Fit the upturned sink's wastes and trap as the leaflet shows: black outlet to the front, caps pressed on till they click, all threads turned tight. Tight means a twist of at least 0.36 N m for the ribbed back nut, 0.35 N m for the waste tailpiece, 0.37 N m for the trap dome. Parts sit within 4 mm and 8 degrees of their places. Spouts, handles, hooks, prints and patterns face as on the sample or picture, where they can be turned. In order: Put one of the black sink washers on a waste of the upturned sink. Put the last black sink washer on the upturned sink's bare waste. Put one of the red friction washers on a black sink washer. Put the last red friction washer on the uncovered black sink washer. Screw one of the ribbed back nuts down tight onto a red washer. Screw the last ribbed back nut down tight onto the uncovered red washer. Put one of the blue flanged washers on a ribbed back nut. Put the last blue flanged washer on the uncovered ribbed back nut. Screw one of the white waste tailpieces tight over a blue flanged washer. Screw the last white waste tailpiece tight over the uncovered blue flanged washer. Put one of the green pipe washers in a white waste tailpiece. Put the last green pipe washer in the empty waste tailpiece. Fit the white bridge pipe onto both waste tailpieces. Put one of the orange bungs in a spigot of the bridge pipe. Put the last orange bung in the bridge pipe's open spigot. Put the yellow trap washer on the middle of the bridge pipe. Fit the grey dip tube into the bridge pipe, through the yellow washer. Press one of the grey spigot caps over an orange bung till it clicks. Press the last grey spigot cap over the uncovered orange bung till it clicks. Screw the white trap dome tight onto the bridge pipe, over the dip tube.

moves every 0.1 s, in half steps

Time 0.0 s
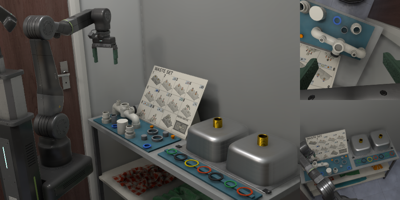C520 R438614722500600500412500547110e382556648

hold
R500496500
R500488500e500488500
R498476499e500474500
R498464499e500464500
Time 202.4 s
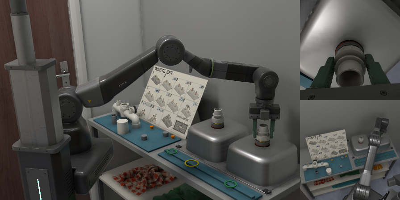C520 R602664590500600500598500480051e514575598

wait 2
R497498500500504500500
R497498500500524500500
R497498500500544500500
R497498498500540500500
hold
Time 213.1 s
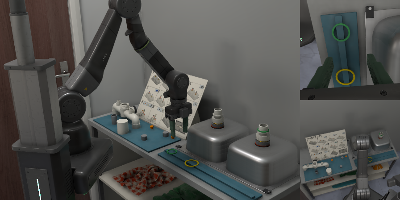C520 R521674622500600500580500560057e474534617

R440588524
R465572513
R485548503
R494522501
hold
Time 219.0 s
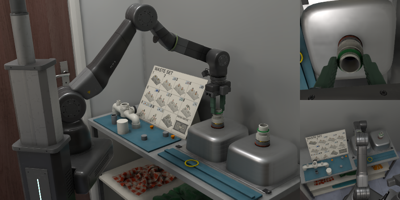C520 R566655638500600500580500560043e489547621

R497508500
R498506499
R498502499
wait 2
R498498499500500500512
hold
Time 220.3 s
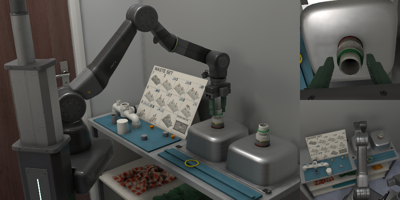C520 R566655638500600500580501560055e489548621

R493458502501498498500
R474456518501490498500
R450466537500482500504
R425480561500474500500
R407492574500466500500
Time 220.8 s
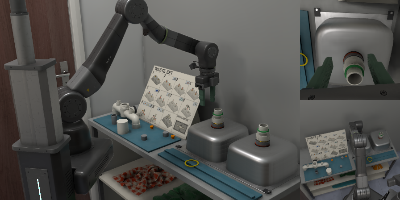C520 R553647649500600500569500572059e480540623

R397500580499464502500
R396504581499462502500
R398508582502462501500
R399510581502462501500
R399512581500460500500
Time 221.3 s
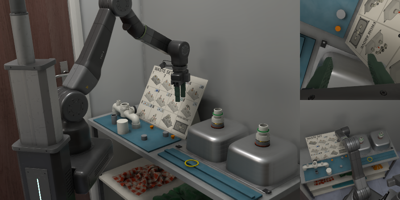C520 R525649672500600499538500592059e464534633

R397512580500460500500
R397512580502460501500
R399514581502460501500
R399516581502460501500
R399516581502460501500
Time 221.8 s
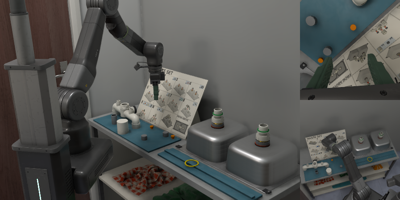C520 R497654695500600500500500600059e450533643

R397516580502460501500
R397516580500460500500
R399516581500462500500
R402518581502464501500
R405522576502466501500
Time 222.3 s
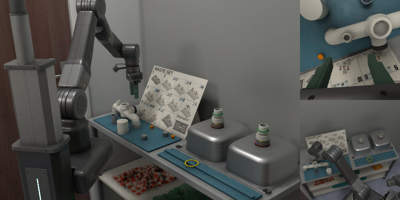C520 R469659718500600500464500593059e437538656

R412522568502468501500
R434520552502476501500
R459516534502486501500
R482508514
R496502502500498500500
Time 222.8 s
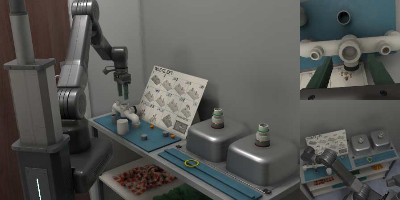C520 R456663728500600500449500586059e429544664

hold
hold
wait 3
R502498497
hold
hold
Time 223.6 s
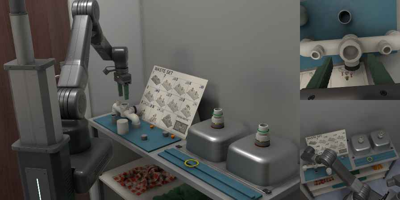C520 R457663728500600500449500586059e429544664

R498502499
R500512500
R502524501
R503534500
R501540498
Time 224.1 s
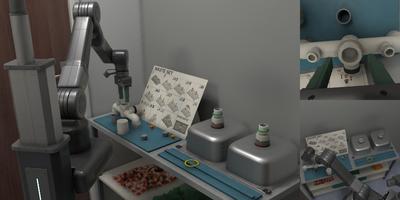C520 R457669728500600500449500586059e430546666

R500538497
R498532499
R498520499
hold
R500500497
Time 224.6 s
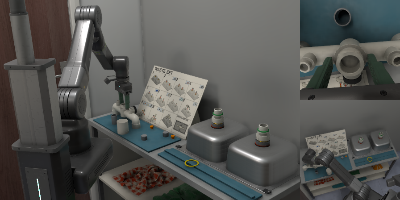C520 R457676728500600500449500586059e430550670

R501500498500500500477
hold
hold
hold
hold
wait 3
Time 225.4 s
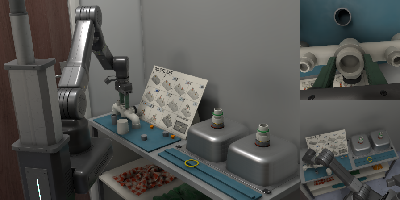C520 R457676728500600500449500586046e430551670

R500474497501504498500
R500446497501512498500
R501412496502524501500
R505390494502534501500
R511378489500540500500
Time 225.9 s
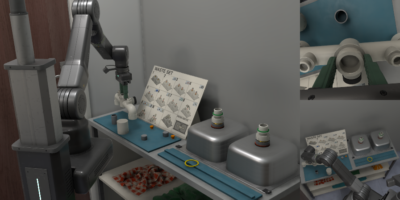C520 R458659728500600501465499594046e429541661

R518378484500544500500
R524380478500546500500
R529384472500546500500
R537390463500546500500
R547394456500546500500
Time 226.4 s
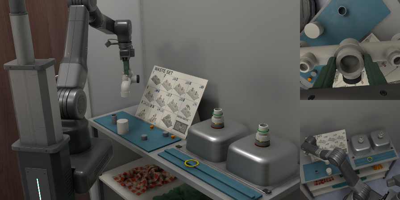C520 R465626721500600501508499600046e430528644

R556406447499548502500
R564418441500548500500
R573430433498548499500
R579442427498548499500
R585456424500550500500
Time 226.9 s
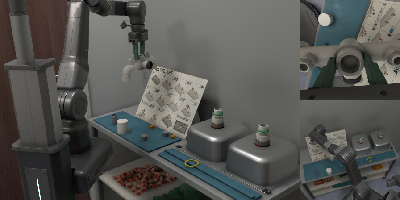C520 R484605704500600500553500585046e434522630

R586468420500550500500
R588480416500550500500
R590490418498550499500
R590498418498550499500
R590504418500550497500
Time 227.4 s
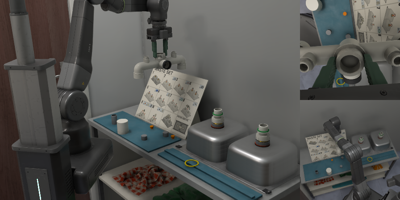C520 R509600682499600500587501550046e442521622

R588510416501550498500
R588514416500550500500
R590516418498550499500
R588518419498550499500
R587518418498548499500
